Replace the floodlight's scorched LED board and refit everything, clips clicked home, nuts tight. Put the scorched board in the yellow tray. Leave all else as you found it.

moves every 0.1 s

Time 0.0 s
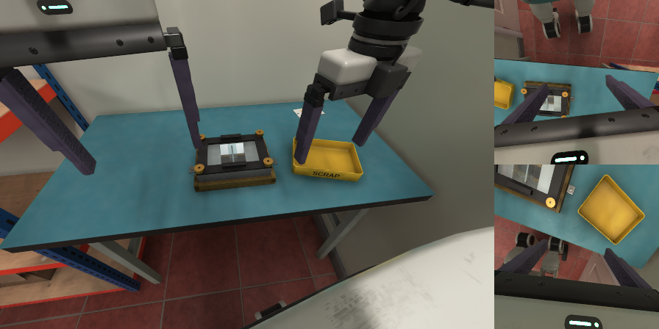C547 R543563320500600500593500536128e614509298 L467546299500600500407500464128e408492255

hold
B505500498
B518500495
B534500490
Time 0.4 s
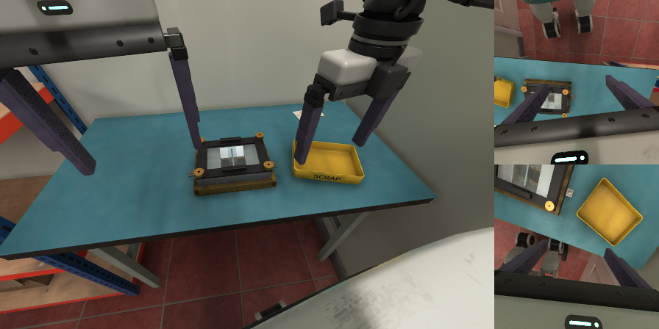C546 R543563320500600500593500536128e614509299 L467546299500600501407500464128e408492255

B545499487
B549499486
B544500487
B533500490
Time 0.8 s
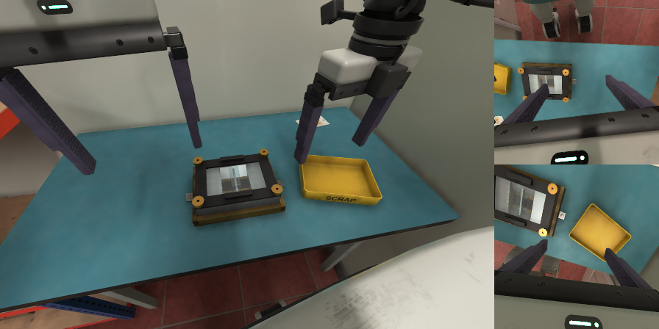C547 R543563320500600500593500536128e614509296 L467546298500600500407500464128e409492252

B517500495
hold
hold
hold
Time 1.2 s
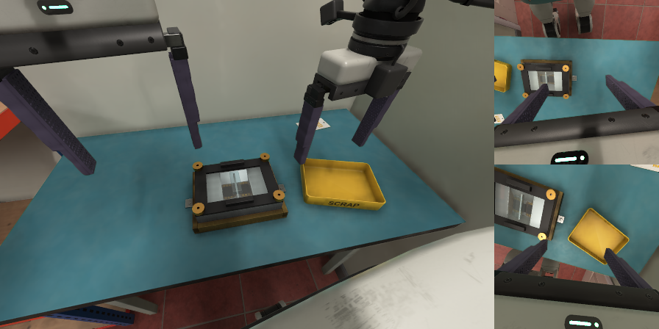C547 R543563320500600500593500536128e614509298 L468546299500600500407500464128e408492255

hold
hold
hold
R496502502500518500460 L503511500500511500460
R492504505500537500460 L507524501500523500460
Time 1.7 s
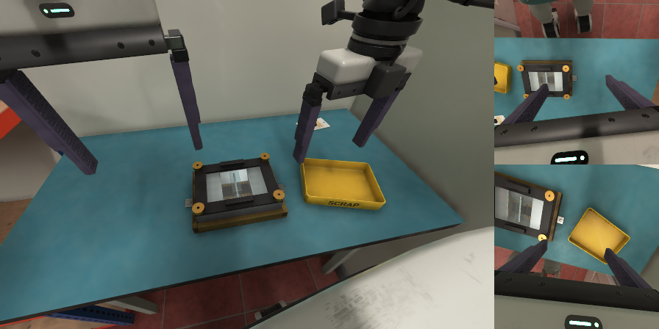C547 R542563320500600500597500525128e613508298 L468547299500600500405500470128e407493255

R490505507500546500460e491490503 L512537502500535500460
R490506507500549500500e491488502 L515545502500544500500
R490505506500550500500e491490503 L516549502500548500460
R490505506500550500500e491491503 L515548503500547500460
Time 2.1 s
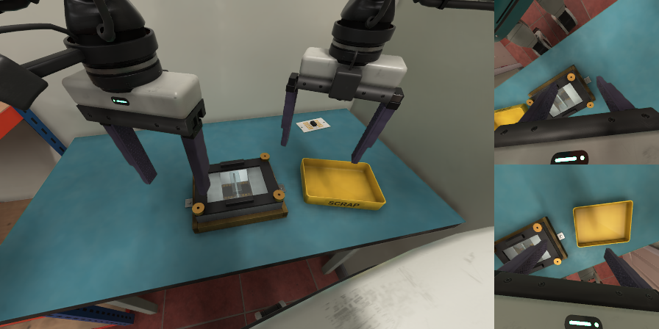C547 R538566323500600500589499454120e609504300 L474566299500600500405500532088e408505264

R489505506501550500460e490490503 L512538502500538500460
R489506506501550500460e490489502 L508526501500526500460
R490506506500550501460e490490502 L504513500501513500460
R490505507500550501460e491496505 L501504500501504499478
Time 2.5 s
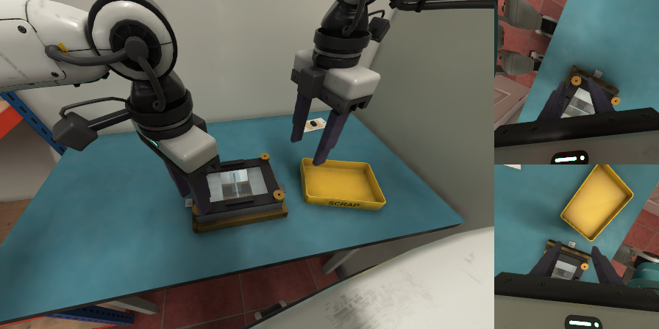C547 R533569325500600500533500405056e604499301 L478579300500600500426500568040e410513268

R489505507501550500480e490499507
R489506506500550500500e489496505
R489505507500551501500e490497505
R490505507501551500500e490498506
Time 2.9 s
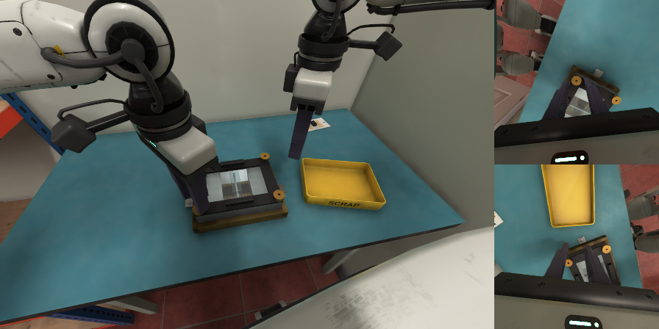C547 R529570328500600500467500406036e599498304 L478579300500600500427500568036e409513268

R490506506500550500500
R489505506500550500500e489497505
R490505506500551500500e490499506
R490506507501551500500
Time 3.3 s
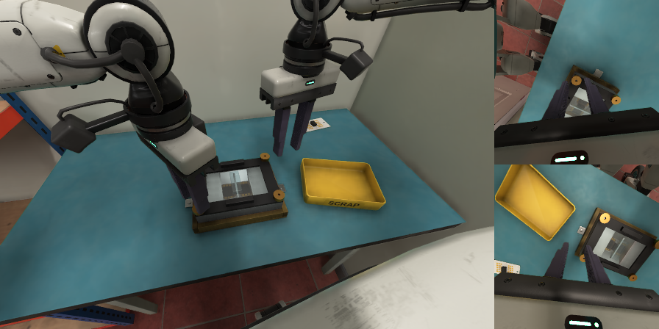C547 R524573331500600499407500464036e594497306 L478579300500600500427500568036e409513268

R490506507501550500500e490500506
R489505507500550500500e489501506
R489505506500550500500e488498504
R489505506501550500500e489501505 L500500500
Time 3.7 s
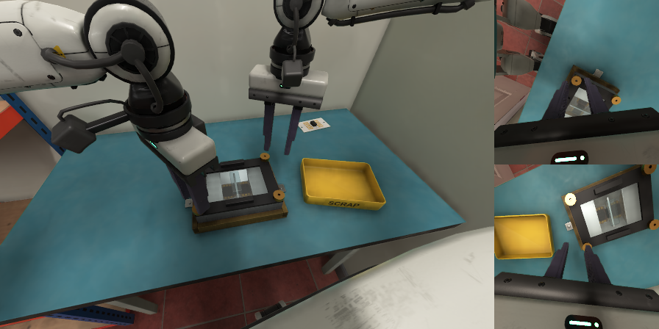C547 R519576334500600500408500539036e589496309 L478579300500600500427500568036e409513268

R490505506501551500500
R490506507500550500500e489500505
R490505506500546500500e490502506
R492504505500540500500
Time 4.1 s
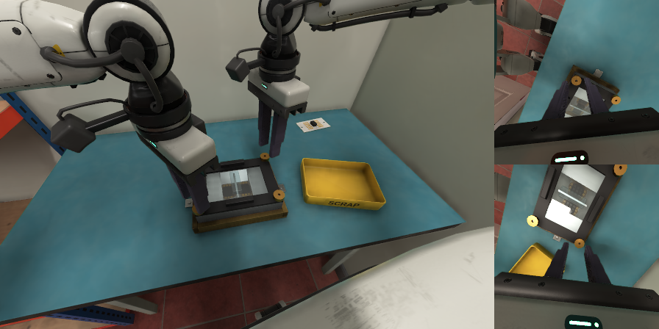C547 R515578337500600500459500591036e584497311 L478579300500600500427500568036e409513268

R495502503500524500500
hold
R500500500
hold
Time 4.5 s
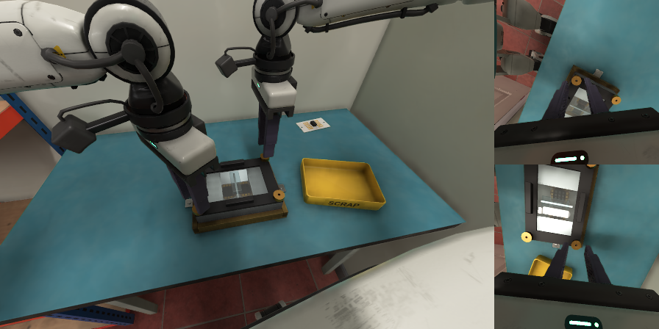C547 R514579338500600500479500598036e582496311 L478579300500600500427500568036e409513268

hold
hold
hold
R501500499
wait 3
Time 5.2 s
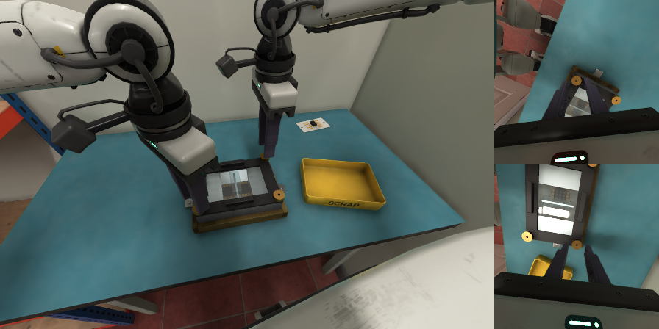C547 R514579337500600500478500598036e582496311 L478579300500600500427500568036e409513268

R499509500 L500509500
R499518500501501501500 L500518500499500501500
R500520500 L500519500
R500515499500500500500 L501515500500500500500
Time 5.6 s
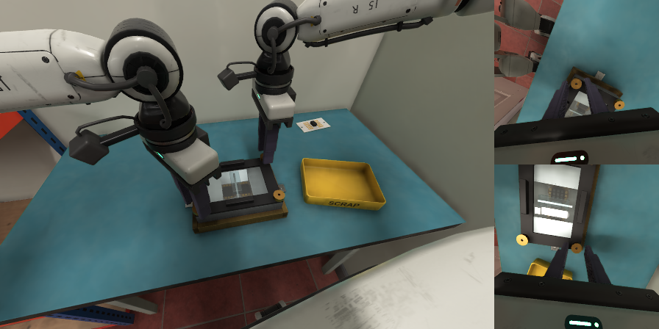C547 R514585337500600500479499598036e582498312 L478584300499600499427500568036e410516269

R500508500 L500509500
hold
hold
R500500500500500500478 L501499500500500500478
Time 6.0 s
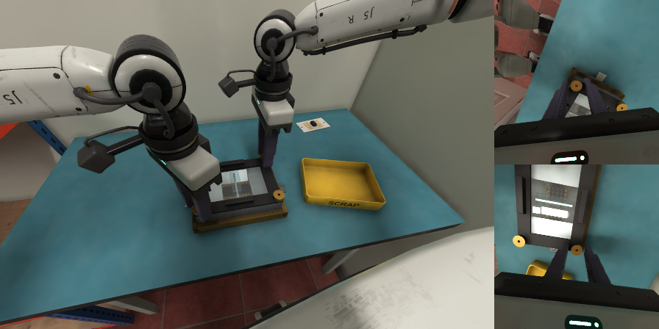C547 R514587337500600500479500598036e582499313 L478587300500600500427500568036e409517269

hold
L500500500
hold
hold
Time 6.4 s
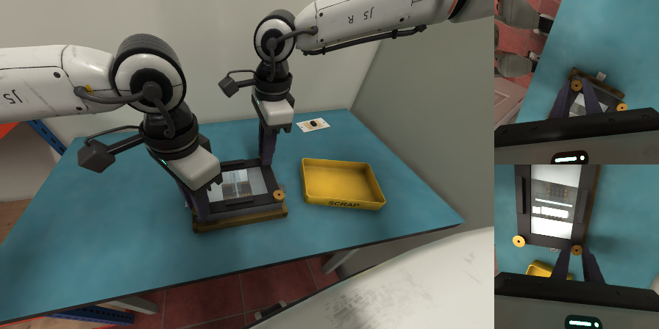C547 R514587337500600500479500598023e582499313 L478587300500600500427500568024e409517269

hold
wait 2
L500500500500477500500e500493498
L500500500500454500500
L500500500500446500500
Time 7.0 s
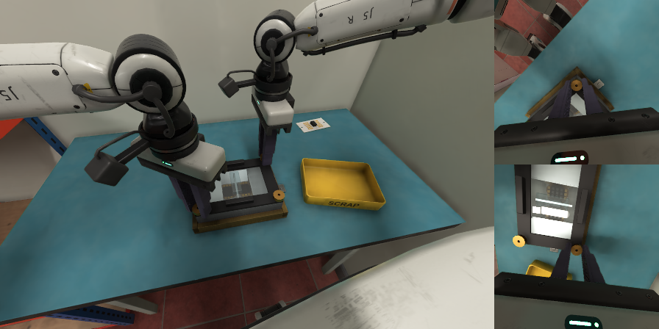C547 R514587337500600500479500598023e582499313 L478587300500600500405500530024e410515269

L500500500500446500500e502489497
L500500499500446500500
L500500499500446500500
L501500499500446501500
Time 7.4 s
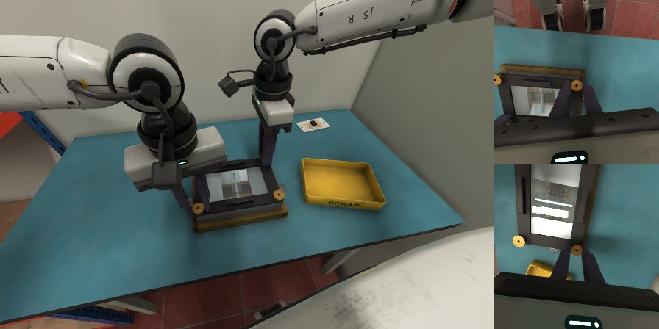C547 R514587337500600500479500598023e582499313 L478587300500600500413500450024e410510268

L501500500500446501500e505486497
L501500500500445500500
L501500500500445500500
L501500500500446500500e506486496
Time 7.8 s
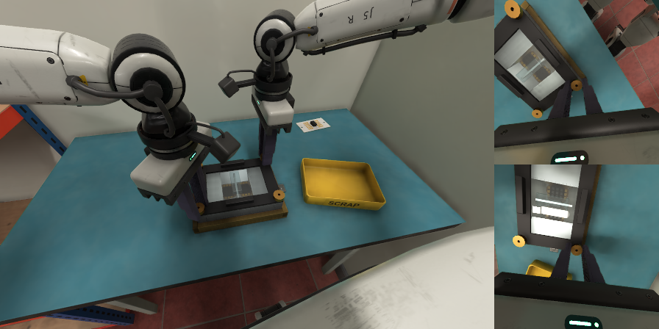C547 R514587337500600500479500598023e582499313 L478587300500600500478500402024e412505266

L501500500500446500500
L501500500500446500500
L501500500500446500500
L501500500500446501500e510483495
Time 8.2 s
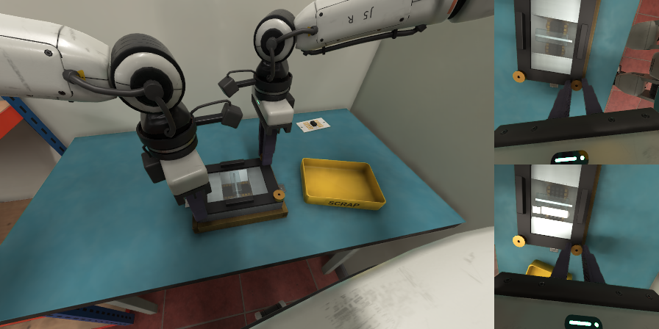C547 R514587337500600500479500598023e582499313 L478586300500600500548500412024e415499264

L501500501500445501500
L501500501501445500500
L501500501501446500500e512483493
L501500501501446500500
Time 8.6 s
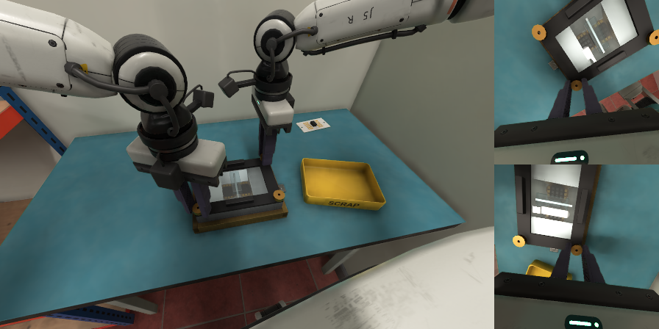C547 R514587337500600500479500598023e582499313 L478587300500600499599500486024e419491262

L501500501501446501500
L500500501500446501500
L500500501500446500500
L500500501501446501500e521482491
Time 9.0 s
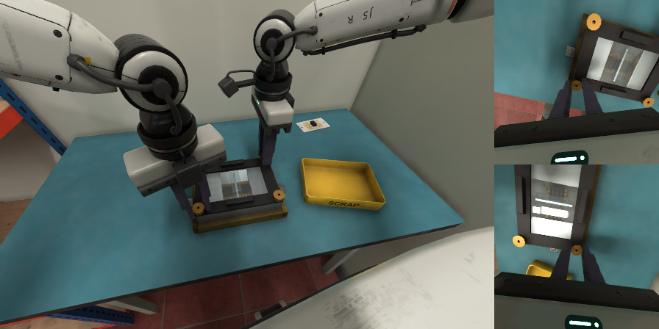C547 R514587337500600500479500598023e582499313 L478587300500600499577500564023e425485259

L500500501501446501500
L500500501500446501500
L500500500500449500510
L500500500500466501500
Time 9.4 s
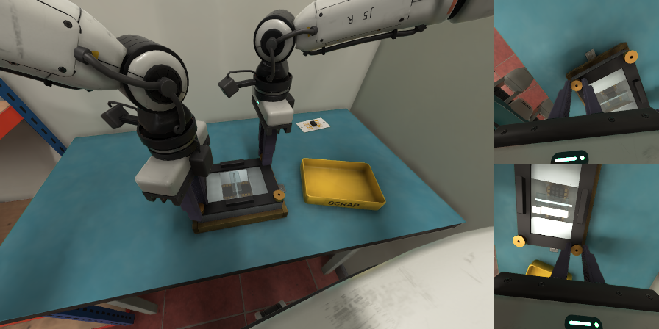C547 R514587337500600500479500598023e582499313 L478587300500600500511500599023e434478254

R500500500500496500500 L500500500500489501500
R500500500500477500500 L500500500500519500500
R500500500500457500500 L500500500500543500500
R500500499500448500500 L499500500500553500500
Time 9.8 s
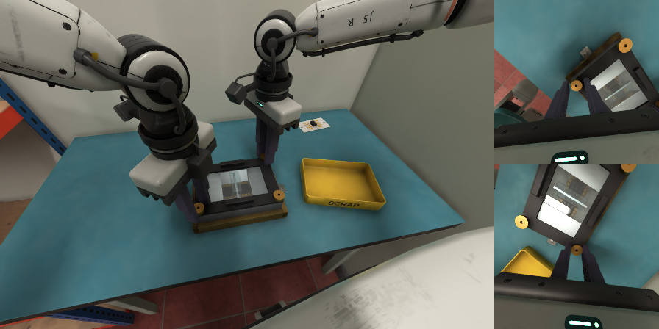C547 R514587337500600500439500580023e583501314 L478586300500600500547500588033e432479255

R500500499500446500500e503508503 L500500500500555500500
R500500499500445500500 L500500500500554500500
R500500499500445500500 L500500500500554500500e485515508
R500500499500445500500 L500500500500554500500
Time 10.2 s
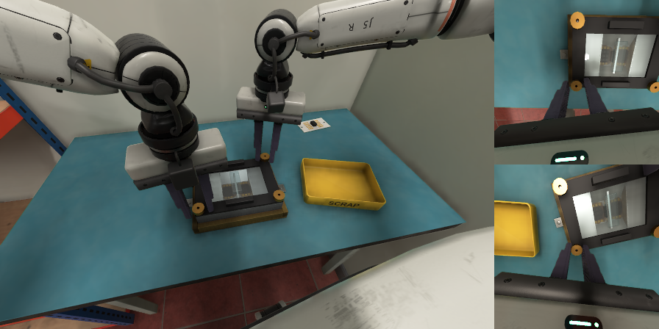C547 R514587337500600500402500519023e584505315 L478586300500600500594501535033e424486259

R500500499500446500500 L500500500500554500500
R500500499500446500500e501506502 L500500500500554500500
R500500499500446500500 L500500500500554500500
R500500499500446499500 L500500499499554500500e490515506
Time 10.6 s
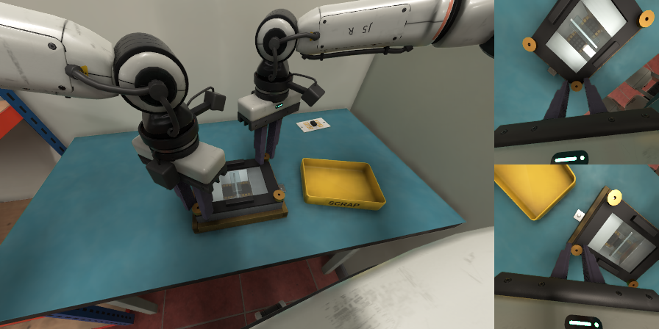C547 R514587337499600500426500433023e585508316 L478586300499600500584501446033e418494263

R500500499500445499500 L500500499499554500500
R500500499500445500500 L500500500500554499500
R500500499500446500500e501505502 L500500500500554499500e492514504
R500500500500446500500 L500501500500555500500
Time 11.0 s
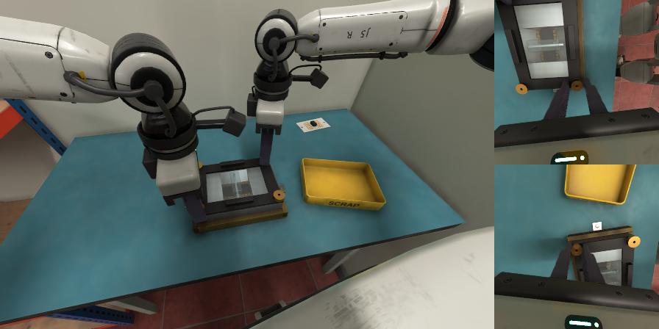C547 R514587337500600500499500400023e586512318 L478586300500600500517500401033e414500265

R500500500500445500500 L500500500500555500500
R500500500500445500500 L500500500500554500500
R500500500500446500500e501504501 L500500500500554500500e497511503
R500500500500446500500 L500500500499554500500
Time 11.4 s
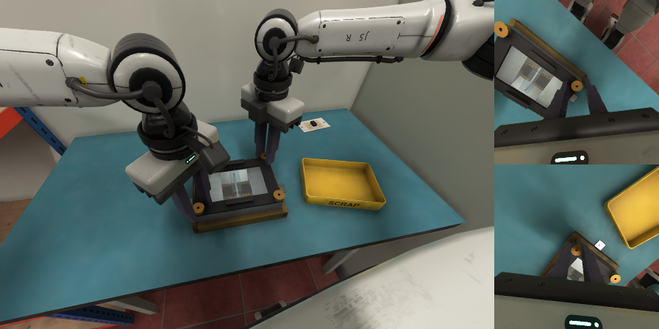C547 R514587337500600500566500425023e586514318 L478586300500600500447500415033e412506267

R500500500500446500500 L500500500500554500500
R500500500501446500500 L500500500500554500500
R500500500501445500500e501503501 L500500500500554500500e499509503
R500500500500445500500 L500501500500554500500
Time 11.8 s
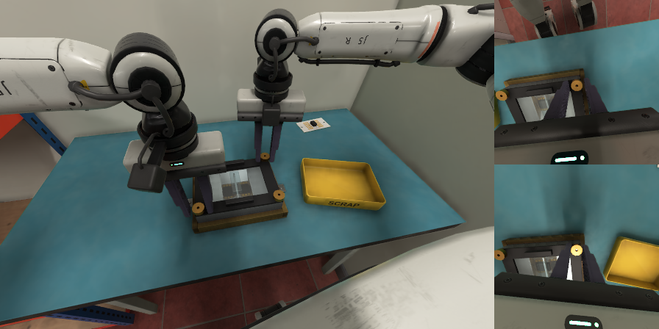C547 R514587337500600500600500508023e587517319 L478586300500600500400500491033e410512268

R500500500500446500500 L500500500500555500500
R500500500500446500500 L500500500500555500500
R500500500500449500510e500502501 L500500500500551500481e500505501
R499500500500466500500 L500500500500533501500
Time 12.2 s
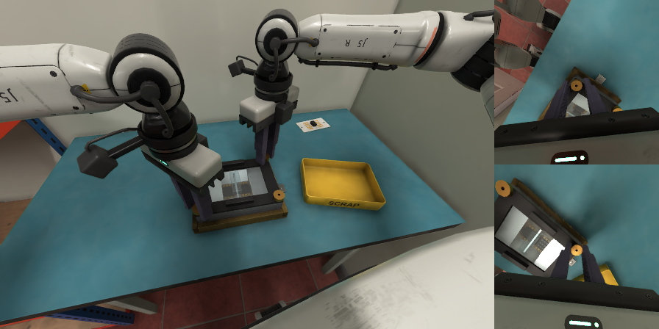C547 R514587337500600500567500574023e587519319 L478587300500600500422500563033e409516269

R499500500500485500500 L500500500500514500500
L500500500500504500500
hold
hold
hold
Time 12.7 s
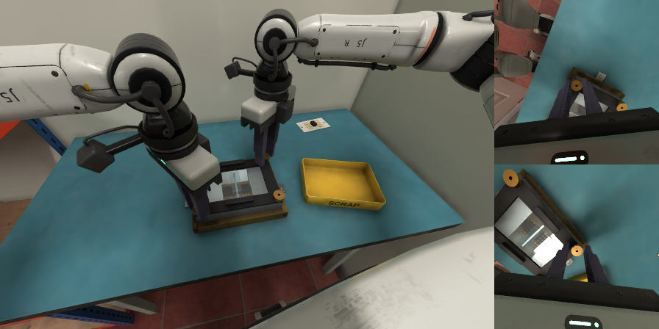C547 R513587337500600500561500579033e587519320 L478587300500600500427500568024e409516269

hold
hold
R500500500500523500500 L500500500500477500500
R500500500500546500500 L500500500500454500500
R500500500500554500500e501493498 L500500500500446500500
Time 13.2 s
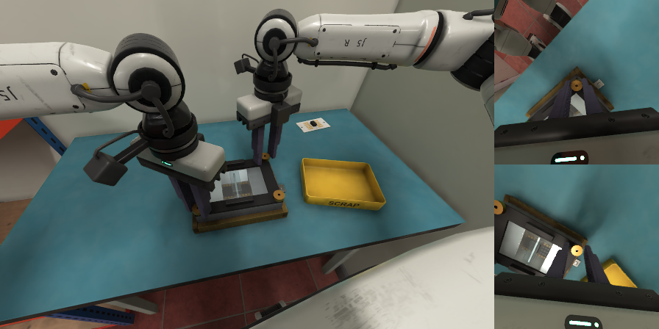C547 R514587337500600500589500545033e587519319 L478587300500600500405500530024e410515269

R500500500500554500500 L500500500500446500500
R501500500500554500500 L500500500500446500500
R501500500500554500500 L500500500500446501500e504487497
R500500500500554500500 L501500500500445501500
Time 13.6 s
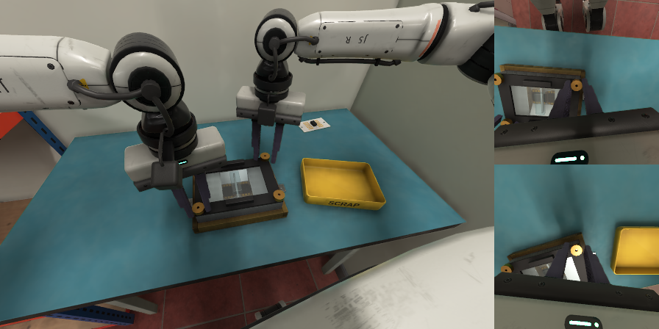C547 R514586337500600500594500465033e587516319 L478586300500600500413500450024e410510268

R499500500500555501500e499492498 L501500500500445501500
R500500500500555501500 L501500500500446500500
R501500500500554500500 L501500500500446500500e505486496
R500500500500554500500 L501500500500446500500
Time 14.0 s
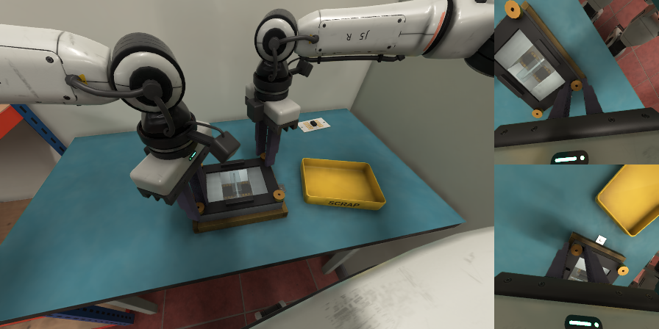C547 R514586337500600500538500407033e586513318 L478586300500600500478500402024e412505266

R500500500500554500500 L501500500500446500500
R501500500500554500500e500493498 L501500500500446500500
R500500500500555501500 L501500500500445501500
R500500500500555501500 L501500500500445501500e510483495
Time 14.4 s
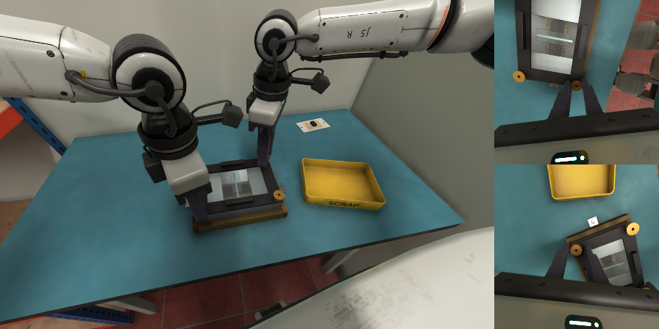C547 R514587337500600500457500410033e586511318 L478587300500600499557500418024e415499265

R501500500500554500500e498491497 L501500500500446500500
R500499500500554500500 L501500501501446500500
R499500501500554500500 L501500501501446500500
R500501500500554500500 L501500501501446501500
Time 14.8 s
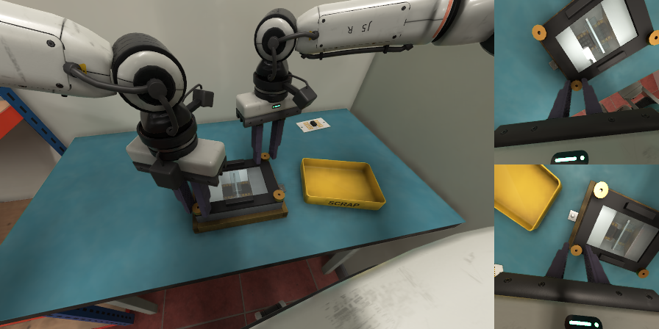C547 R514586337500600500405500470033e585508317 L478586300500600499599500486024e419492262

R500500500500554500500e498490497 L501500501500446501500e516481492
R500500500500554500500 L501500501500446501500
R501500500500555500500 L500500501501445501500
R500500501500555500500e497490496 L500500501501445501500
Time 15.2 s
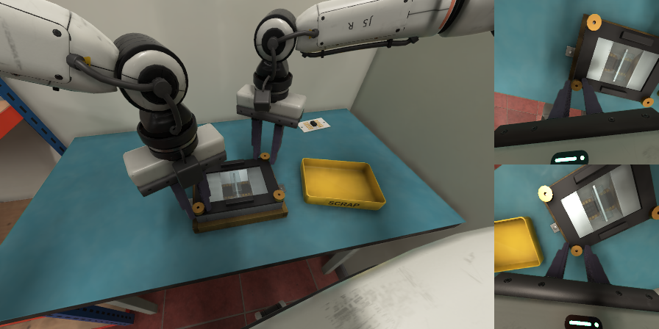C547 R514586337500600500414500551033e584504315 L478586300500600500577500564024e425485259

R500500500500554500500 L500500500500446501500
R500500500500554500500 L500500500500446501500
R501500500500551500480 L500500500500449501510
R500500500500533500500 L500500500500467501500
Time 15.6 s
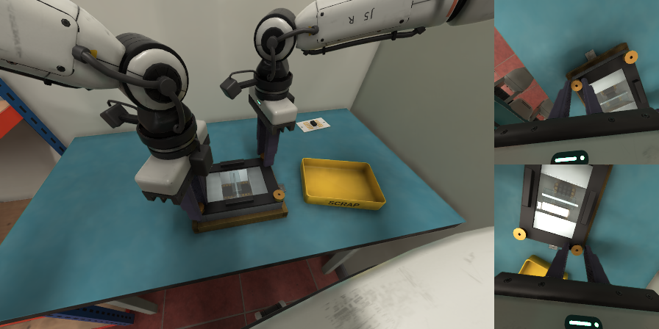C547 R514586337500600500473500596033e582500314 L478586300500600500511500599024e433478255

R500500500500510500500 L500500500500490501500
R500500501500481500500e501501501 L500500500500519500500
R500500500500458500500 L500500500500543500500
R500500500500447500500 L500500500500553500500
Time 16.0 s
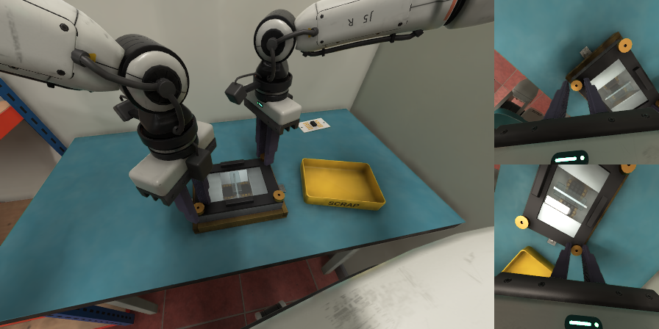C547 R514587337500600500448500585023e583501314 L478586300500600500538500593034e431480256

R500500500500445500500 L500500500500554500500
R500500500500446500500 L500500500500554500500
R500500500500446500500e502507502 L499500500500554500500
R500500500500445500500 L500500500500554500500e487515507
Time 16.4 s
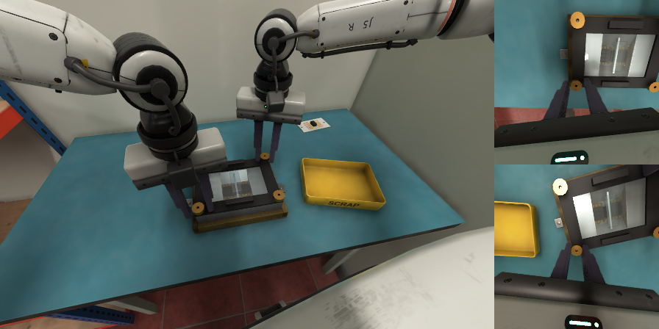C547 R514586337500600500400500509023e584505316 L478586300500600500597500525034e422487260

R500500500500446500500 L500500500500554500500
R500500500500446500500 L500500500500554500500
R500500500500445500500 L500501500500554500500
R500500500500445500500e501506502 L500500500500554500500e491515506
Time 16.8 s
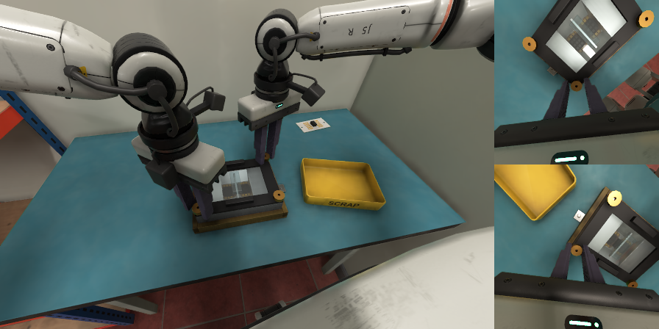C547 R514586337500600500426500432023e586509317 L478586300500600500584500446034e417495263

R500500500500446500500 L500500500499554500500
R499500500500446500500 L500500500499554500500
R499500500500446500500 L500500500500554500500e493513504
R499500500500446500500 L500500500500555499500
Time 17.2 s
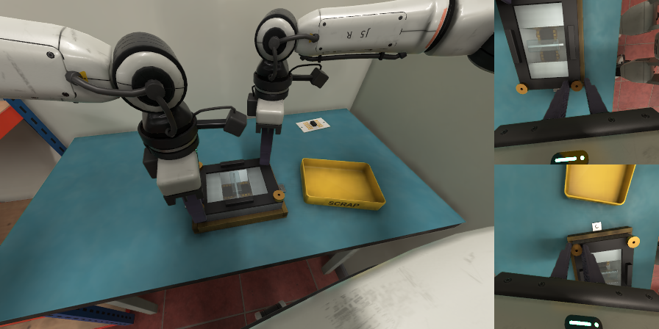C547 R514586337500600500499500400023e586512318 L478586300500600500517500401034e414501265

R500500500500445500500e501504501 L500500500500555500500
R499500500501445500500 L499501500500554500500
R499500500501446500500 L500501500500554500500e496511503
R499500500500446500500 L500500500499554500500
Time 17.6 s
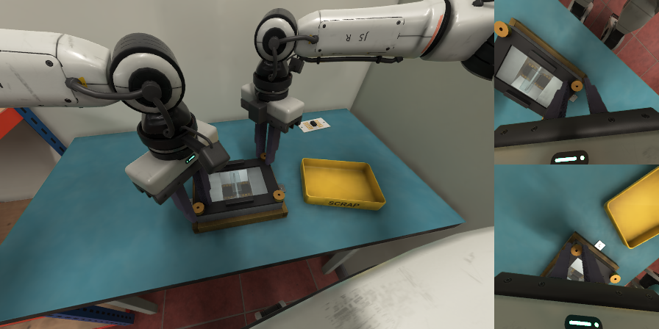C547 R514586337500600500573500432023e586515318 L478586300500600500439500421034e411507267

R499500500500445500500 L500500500499554500500
R499500500500445500500e501504501 L500500500500554500500
R500500500500446500500 L500500500500554500500
R500500500500446500500 L500500499500554500500e499508502
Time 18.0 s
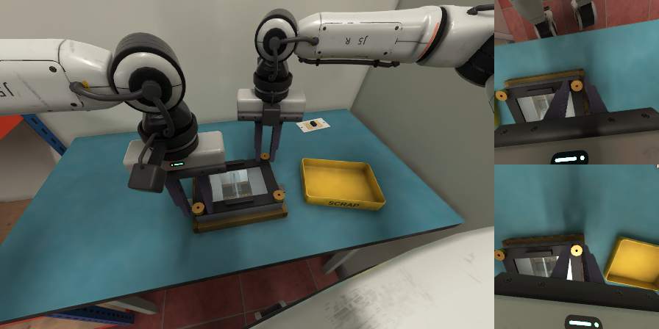C547 R514586337500600500600500497023e587517319 L478586300500600500402500481034e410513268

R500500500500446500500 L500500500500554500500
R500500500500445500500e500503501 L500500500500555500500
R500500500500449500510 L500500500500551500480
R500500500500467500500 L500501500500533500500
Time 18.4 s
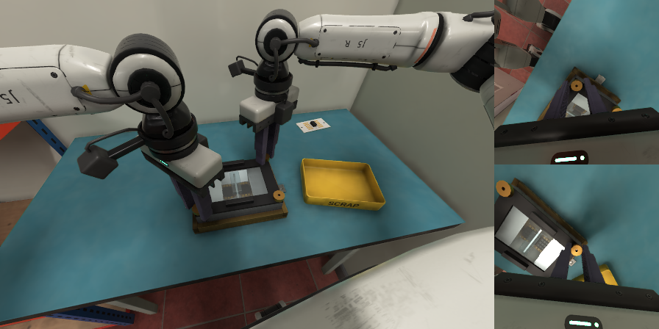C547 R514587337500600500567500574023e587519320 L478587300500600500422500562034e409517269

R500500500500486500500 L500500500500514500500
R500500500500496500500 L500500500500504500500
L500500500
hold
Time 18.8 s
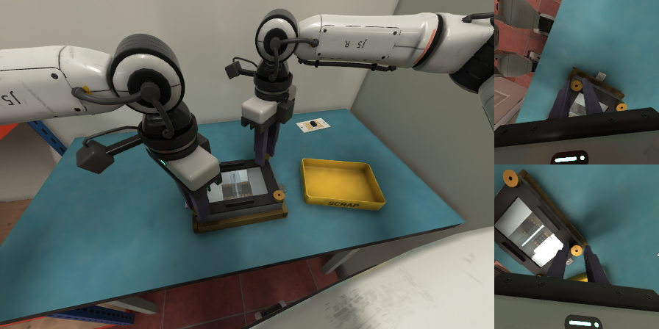C547 R514587337500600500561500579033e587520320 L478587300500600500426500568024e409517269

hold
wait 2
R500500500500523500500 L500500500500477500500
R500500500500546500500e499494499 L500500500500454500500e503490498
R500500500500553500500 L500500500500447500500
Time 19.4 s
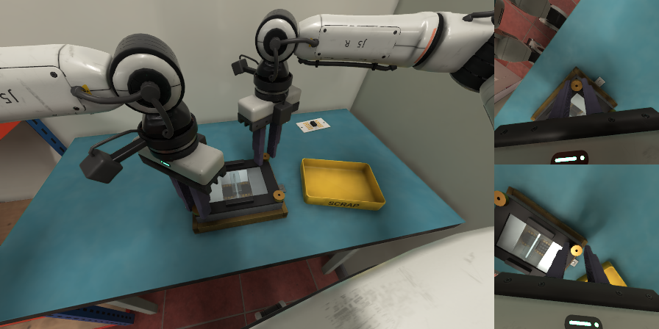C547 R514587337500600500584500554033e587519319 L478586300500600500408500539024e409515269

R499499500500554500500 L500500500500446500500
R500500500500554500500 L500500500500445500500
R500500500500554500500e500493498 L500500500500446500500e504488497
R500500500500555501500 L500500500500446500500
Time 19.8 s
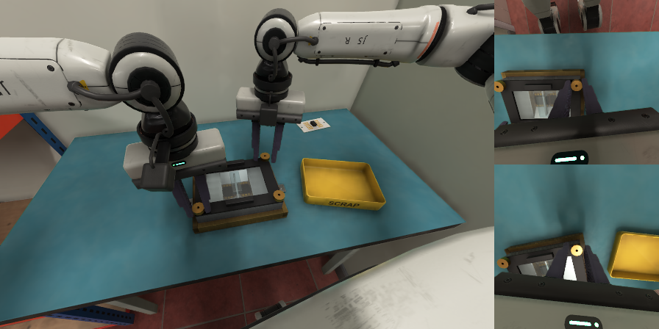C547 R514586337500600500599500485033e586516319 L478586300500600500405500469024e410511268

R500500500500555501500 L500500500500446500500
R500500500500554500500e499494499 L501500500500446501500
R500500500500554500500 L501500500500445501500
R500500500500554500500 L501500500500445500500e505485496
